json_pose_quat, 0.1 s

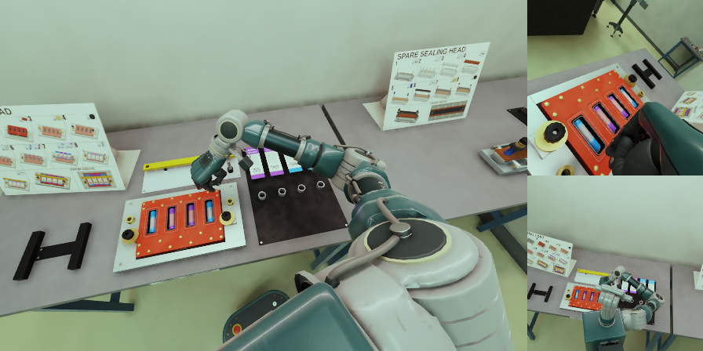R 472 -63 986, 0 0 -100, -1 100 0, 0, tips 21 44 80, 17 48 124, 6 43 74, -10 40 67, -23 38 60. Base. Head -30 56. Camera 115 -40 1541, 48 -28 -83, -50 -87 0
{"arm": {"position": [0.472, -0.063, 0.986], "rotation": [0.002, 0.004, -1.000, -0.001], "gripper": 0.000, "thumb": [0.021, 0.044, 0.080], "index": [0.017, 0.048, 0.124], "middle": [0.006, 0.043, 0.074], "ring": [-0.010, 0.040, 0.067], "little": [-0.023, 0.038, 0.060]}, "base": [0.000, 0.000, 0.000], "head": [-0.521, 0.979]}

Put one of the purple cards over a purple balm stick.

{"arm": {"position": [0.472, -0.062, 0.986], "thumb": [0.021, 0.044, 0.086], "index": [0.017, 0.054, 0.126], "ring": [-0.010, 0.040, 0.066]}, "head": [-0.518, 0.977]}
